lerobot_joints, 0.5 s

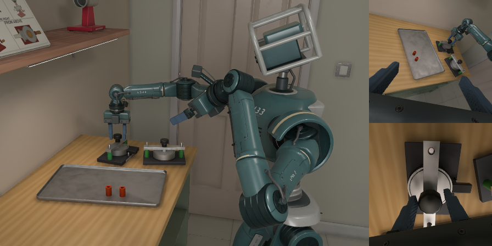R joints 86 50 -89 47 -90 86 98, 561 -488 95, -1 0 -100, -98 20 1, 48. L joints 74 52 -23 133 -83 83 43, 357 116 409, 48 -69 -54, -69 -68 27, 110. Torso joints 465. Base. Camera 542 1145 737, -16 -93 -33, -99 16 4
{"right_j1.pos": 85.5, "right_j2.pos": 49.8, "right_j3.pos": -89.2, "right_j4.pos": 46.8, "right_j5.pos": -90.1, "right_j6.pos": 86.4, "right_j7.pos": 98.4, "right_grip.pos": 43, "left_j1.pos": 74.2, "left_j2.pos": 51.7, "left_j3.pos": -23.2, "left_j4.pos": 133.4, "left_j5.pos": -82.7, "left_j6.pos": 83.5, "left_j7.pos": 43.0, "left_grip.pos": 100, "t1.pos": 464.5, "forward.pos": 0.0, "left.pos": 0.0, "turn_left.pos": 0.0}

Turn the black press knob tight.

{"right_j1.pos": 85.2, "right_j2.pos": 49.7, "right_j3.pos": -88.4, "right_j4.pos": 46.9, "right_j5.pos": -90.8, "right_j6.pos": 86.8, "right_j7.pos": 35.4, "right_grip.pos": 43, "left_j1.pos": 74.2, "left_j2.pos": 51.7, "left_j3.pos": -23.1, "left_j4.pos": 133.4, "left_j5.pos": -82.7, "left_j6.pos": 83.5, "left_j7.pos": 43.0, "left_grip.pos": 100, "t1.pos": 464.5, "forward.pos": 0.0, "left.pos": 0.0, "turn_left.pos": 0.0}
